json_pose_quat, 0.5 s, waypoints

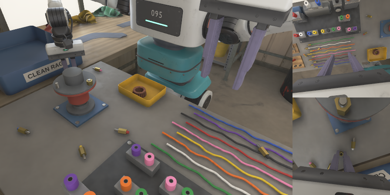R 397 -233 865, 0 0 -100, 88 -47 0, 16. L 380 339 1118, 0 0 -100, 0 -100 0, 56. Base. Camera 740 432 1326, -62 -49 -62, -63 77 2
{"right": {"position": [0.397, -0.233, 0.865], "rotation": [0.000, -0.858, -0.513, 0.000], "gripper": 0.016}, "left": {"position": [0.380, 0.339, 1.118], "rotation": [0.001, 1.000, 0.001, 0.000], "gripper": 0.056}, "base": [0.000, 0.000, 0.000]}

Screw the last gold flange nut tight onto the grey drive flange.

{"right": {"position": [0.413, -0.216, 0.962], "rotation": [0.000, -0.771, -0.636, 0.001], "gripper": 0.000}, "left": {"position": [0.379, 0.339, 1.119]}}
